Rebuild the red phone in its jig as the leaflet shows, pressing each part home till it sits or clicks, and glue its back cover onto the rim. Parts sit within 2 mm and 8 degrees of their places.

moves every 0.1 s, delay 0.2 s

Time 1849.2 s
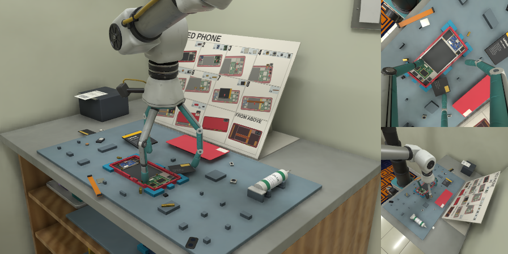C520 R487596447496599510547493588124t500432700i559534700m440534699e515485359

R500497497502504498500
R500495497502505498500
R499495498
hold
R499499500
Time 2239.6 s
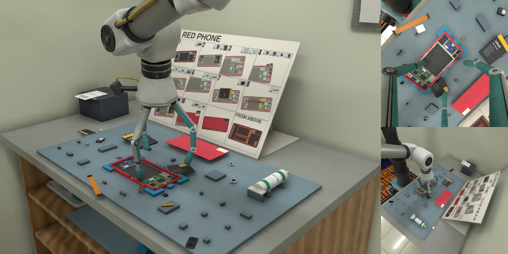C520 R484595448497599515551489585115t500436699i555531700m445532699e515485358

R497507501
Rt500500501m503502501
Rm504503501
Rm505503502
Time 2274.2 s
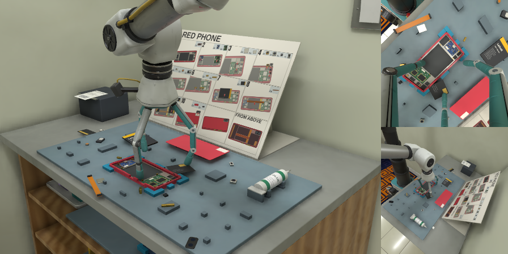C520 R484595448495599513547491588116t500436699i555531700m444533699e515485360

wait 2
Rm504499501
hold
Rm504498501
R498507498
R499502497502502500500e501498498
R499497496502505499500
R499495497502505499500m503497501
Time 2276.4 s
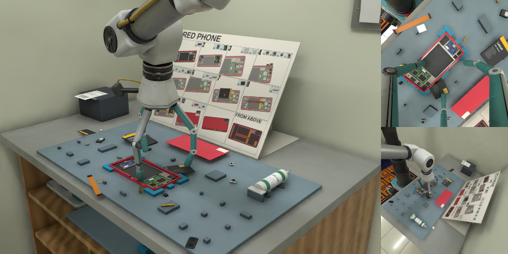C520 R484596448495599513548491587116t500436699i555531700m442530699e515484360

Rm504503501
hold
R498507499m504503501
Rm504502502
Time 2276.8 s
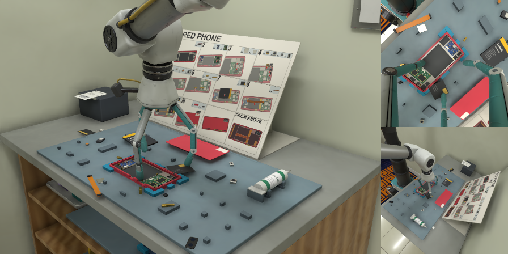C520 R484596448495599513547491588116t500435699i555531700m442531699e515484360

Rm504502502
Rm504501502
Rm504501501
Rm504500501
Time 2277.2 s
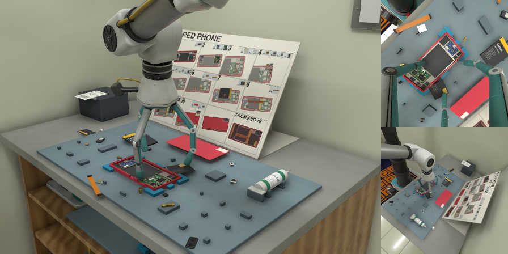C520 R484595448495599513547491588116t500435699i555531700m444533699e515484360

Rm504500501
hold
Rt500502501m504499501
hold
Rt500503501
R498507498m504498501
R499502497501502500500t500503500
R500497496502505499500
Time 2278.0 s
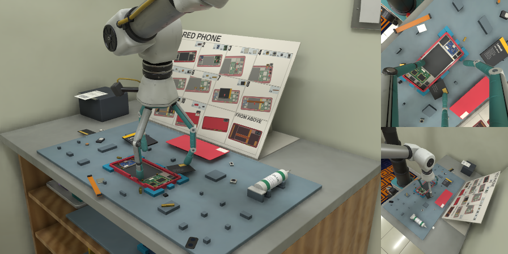C520 R484595448495599513547491588116t500435700i555531700m445534699e515484360

R499496497502505499500t500503500m503497501
Rt500501500m500497501
Rt500499500m498499500
Rt500498500m497500499
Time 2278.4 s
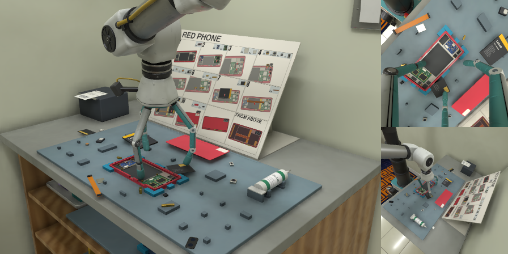C520 R484595448497599514551489585111t500438700i555531700m448532700e515485358

Rm497501499
hold
R499502499
R499507500499500501500
R499510500499499502500
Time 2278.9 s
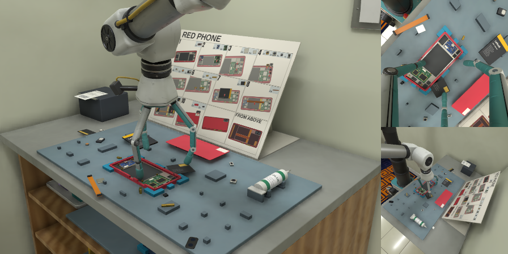C520 R484594448497599515551489585114t500436700i555531700m445532700e515484358

R497509501499496502500
R496507501499494501500
hold
Rm503502501
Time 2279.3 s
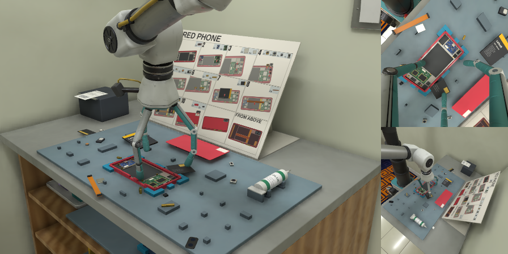C520 R484596448495599514550490586115t500436700i555531700m444531699e515485358

Rm504503501
hold
Rm505503501
hold
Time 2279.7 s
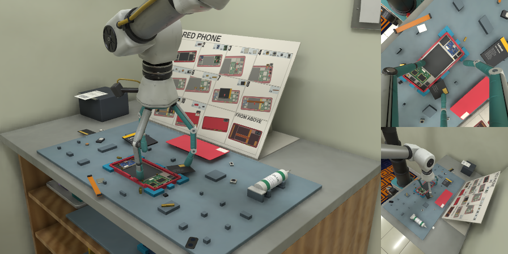C520 R484596448495599513547491588116t500436699i555531700m442531699e515485360

Rm505502501
R498507499
Rm505501502
Rm505500502
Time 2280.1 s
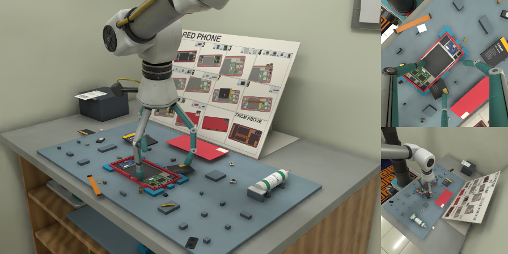C520 R484596448495599513547491588116t500436699i555531700m443533699e515485360

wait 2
R498508499501499502500m504499501
hold
Rm504498501
hold
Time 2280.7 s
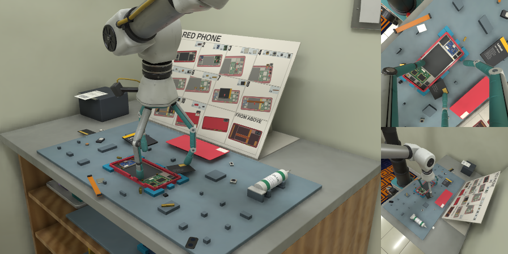C520 R484595448495599513547491588116t500435699i555531700m445534699e515485360

Rt500502500
R498504497501501501500
R499499496502504500500m504498502
R499496496502505499500t500502501
R499496497m502496501
hold
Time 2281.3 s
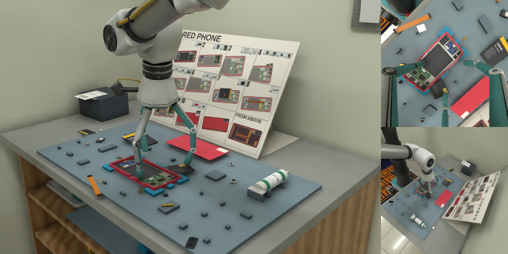C520 R484595448496599513549491587115t500436699i555531700m446534700e515485359

Rt500499500m498499499
Rm497501499
hold
Rm498501499
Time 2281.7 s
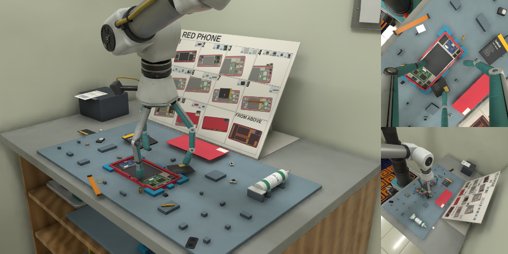C520 R484594448497599515551489585112t500437700i555531700m448530701e515485358

R498505500500500501500
R499509500
R498510501499497502500
R497508501499494501500e500498510
R496507501
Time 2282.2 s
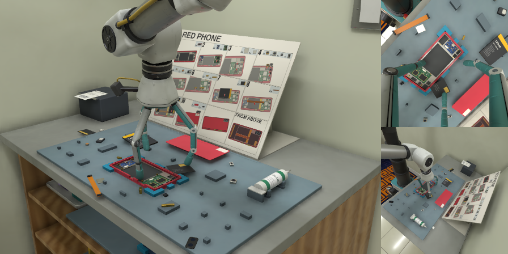C520 R484595448496599515551489585115t500436700i555531700m445532699e515485358

Rm502501501
Rm503503501
hold
Rm504503502
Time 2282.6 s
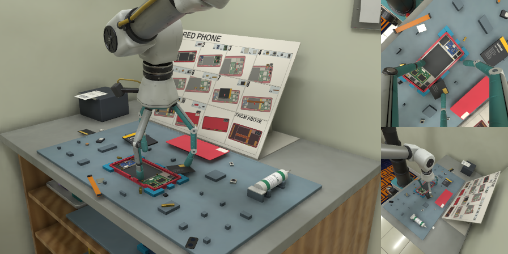C520 R484596448495599513548491587116t500436700i555531700m442530699e515484360

hold
Rt500501500m504502502
Rm504502501
Rm504501501
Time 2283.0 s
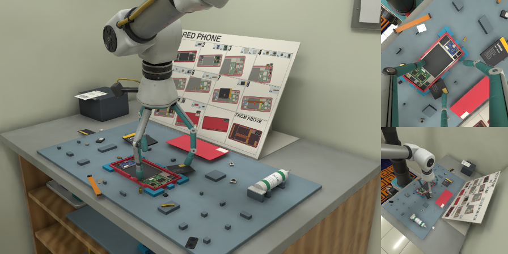C520 R484595448495599513547491588116t500435700i555531700m443532699e515484360

Rt500501500m504501501
hold
Rm504500501
hold
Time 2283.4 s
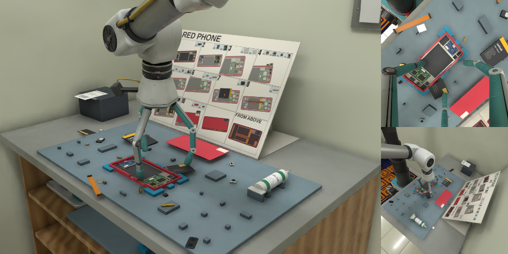C520 R484595448495599513547491588116t500435699i555531700m444533700e515484360

hold
Rt500502501m504499501
hold
Rm504498501
R498507498
R499502497501502500500
R499497496502505499500t500503501
R499496496t500503500m503497500
R498496497t500501500m501497500
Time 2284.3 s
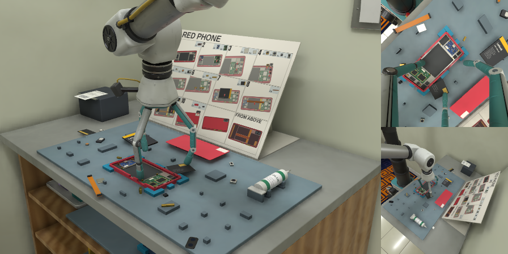C520 R484595448496599513548490587115t500436700i555531700m446534700e515484360

Rt500499500m498499500
Rt500498500m497501500
hold
hold
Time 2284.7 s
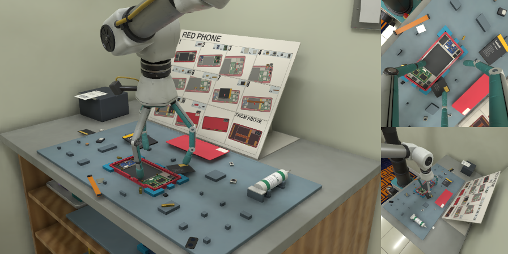C520 R484594448497599515551489585112t500437700i555531700m447531700e515484358

R499505500500500501500
R499509500499500502500m499500500
R498511501499497502500
R497508502499495501500
R496508501499495501500
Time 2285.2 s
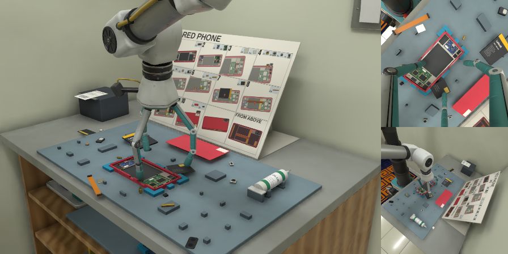C520 R484595448496599515551490585114t500436700i555531700m445531700e515484358

Rm501502500
R498507500500498501500m502503500
Rm503504501
Rm504504501
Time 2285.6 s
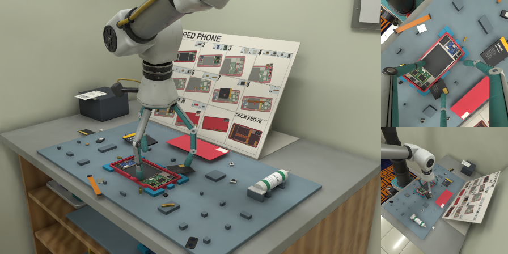C520 R484596448495599513548491587116t500436700i555531700m442530699e515484360

hold
Rt500501500
Rm504503502
hold
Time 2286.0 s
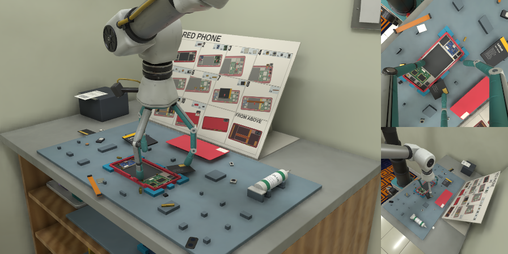C520 R484596448495599513547491588116t500435700i555531700m443532699e515484360

Rm504502502
hold
Rm504501501
hold
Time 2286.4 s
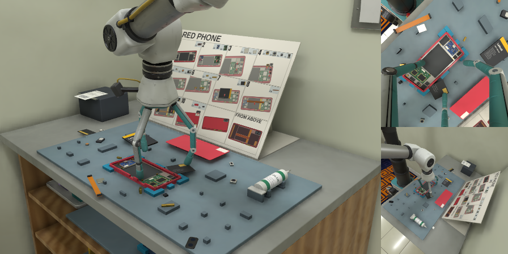C520 R484595448495599513548491588116t500435699i555531700m444533699e515484360

Rt500502500m503500501
hold
Rm503499501
Rt500502501
R498506498m503498501
R499501497502502500500t500503501
R499496496502505499500
R499495496502505499500m502497501
Rm500497500
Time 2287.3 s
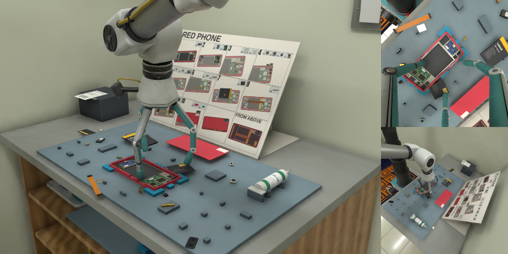C520 R484595448496599513548490587114t500436700i555531700m446534700e515484360

Rt500499500m498499500
Rt500498500m497501499
hold
hold
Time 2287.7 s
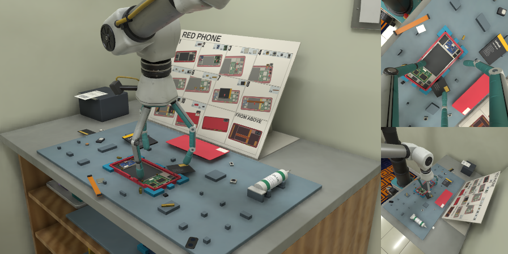C520 R484594447497599515551489585113t500437700i555531700m446531700e515484358

R499506500500500501500
R499510501499499501500
R498511501499497502500
R496508502499494501500
hold
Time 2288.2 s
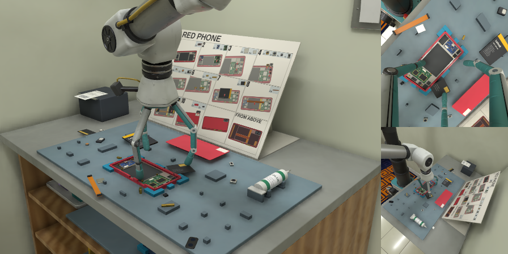C520 R485595448496599515551489585115t500436700i555531700m444532699e515485358

Rm502501501
hold
Rm505502502
Rm505503502
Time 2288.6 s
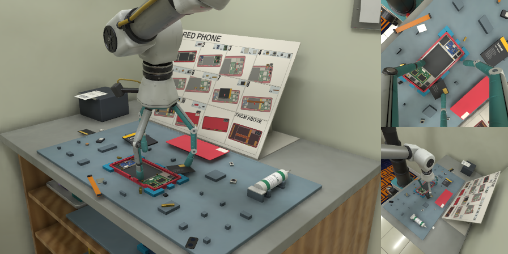C520 R484596448495599513548491587117t500436700i555531700m441530699e515485360

Rm506503502
Rt500501500
R498507500501498502500m507504501
Rm507504501
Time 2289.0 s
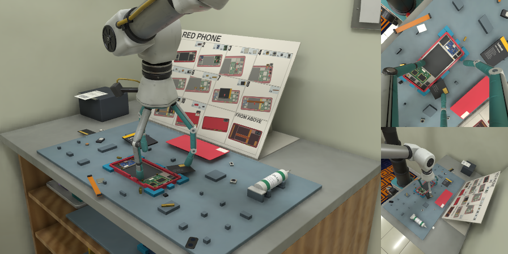C520 R484595448496599513548491587116t500436700i555531700m442531699e515485360

Rm507504501
Rm507503501
hold
hold
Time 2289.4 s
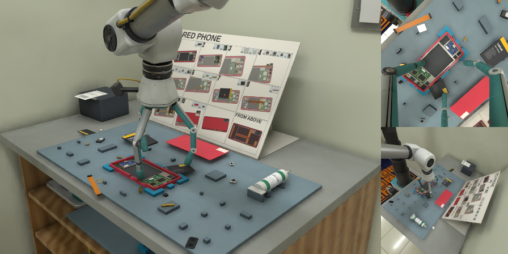C520 R484595448495599513547491588116t500435699i555531700m444533699e515485360

Rm506501501
Rm505500501
hold
Rt500502501m504499502
Rt500503501m504498502
hold
Rm503497501
Rt500504500
hold
Rm503497501
Rm502496501
hold
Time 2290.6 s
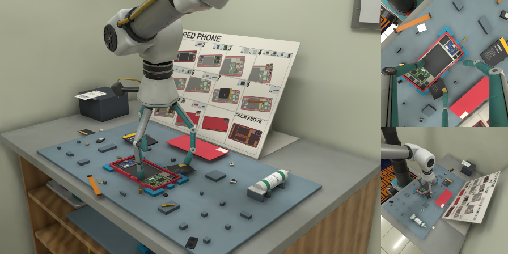C520 R484595449495599513547491588115t500436699i555531700m446534700e515485360

Rt500504501
R497508498m502496501
hold
Rm501495501
hold
R498504497501502501500
R498497496502504500500
R499495496502505499500m501494500
Rm500495500
R498498498t500498500m499499500
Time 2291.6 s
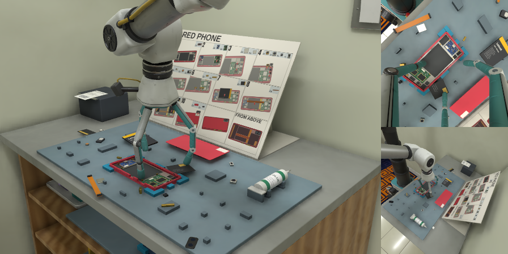C520 R484595448496599514548490587112t500439700i555531700m446530700e515485359

Rt500497500m498503500
Rm499504500
Rm499503499
Rt500499499
